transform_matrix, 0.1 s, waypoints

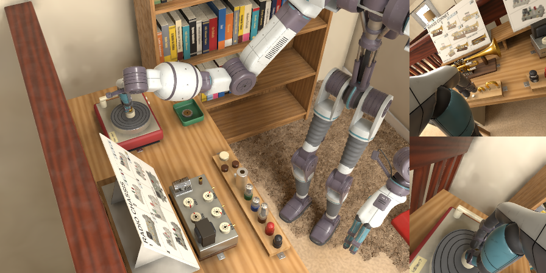R 645 -610 147, 0 -1 -100, -43 -90 1, 7, tips 34 45 151, 33 70 154, 9 76 154. L 557 355 212, 0 0 -100, -100 0 0, 119, tips 21 14 152, 30 -130 154, 6 -130 154. Base. Camera 1369 478 1404, -48 -45 -75, -68 73 0
right matrix: 0.903 -0.430 0.003 0.645 -0.430 -0.903 -0.007 -0.610 0.006 0.005 -1.000 0.147; gripper: 0.007; thumb: 0.034 0.045 0.151; index: 0.033 0.070 0.154; middle: 0.009 0.076 0.154
left matrix: 0.000 -1.000 0.001 0.557 -1.000 0.000 0.003 0.355 -0.003 -0.001 -1.000 0.212; gripper: 0.119; thumb: 0.021 0.014 0.152; index: 0.030 -0.130 0.154; middle: 0.006 -0.130 0.154
base: 0.000 0.000 0.000

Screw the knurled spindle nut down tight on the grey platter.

right matrix: 0.941 -0.338 -0.003 0.634 -0.338 -0.941 -0.008 -0.600 0.000 0.009 -1.000 0.214; gripper: 0.031; thumb: 0.025 0.031 0.153; index: 0.033 0.084 0.155; middle: 0.009 0.086 0.155
left matrix: 0.000 -1.000 0.000 0.556 -1.000 0.000 0.000 0.356 0.000 0.000 -1.000 0.212
base: 0.000 0.000 0.001
